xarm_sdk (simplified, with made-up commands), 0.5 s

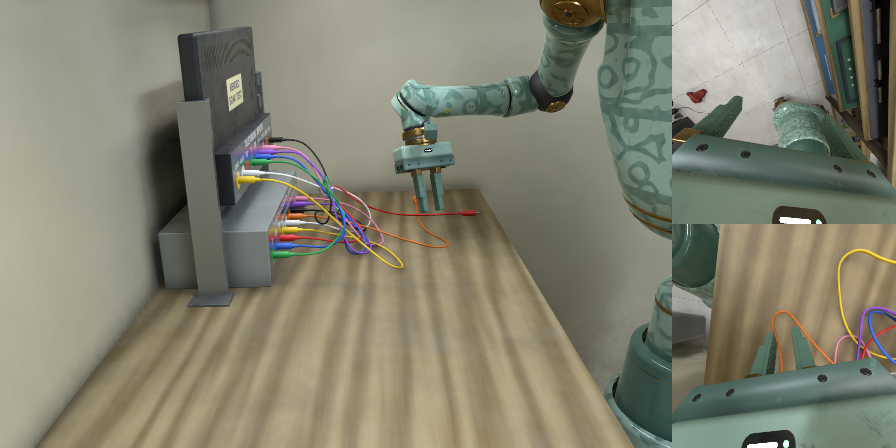R 102 -491 857, 19 31 -93, 87 -49 2, 23. L 461 242 885, 0 0 -100, 0 -100 0, 110. Base. Camera 1176 180 1230, -72 -62 -31, -64 77 -5
right.set_servo_cartesian([102.5, -491.2, 856.5, 179.0, -21.3, 61.2])
right.set_gripper_position(176)
left.set_servo_cartesian([460.9, 241.9, 885.1, -180.0, 0.1, 0.0])
left.set_gripper_position(850)
base.move(0.0, 0.0, 0.0)

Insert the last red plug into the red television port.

right.set_servo_cartesian([-17.5, -498.3, 837.0, 179.6, -20.9, 104.1])
left.set_servo_cartesian([461.0, 241.9, 885.3, -180.0, 0.0, 0.0])
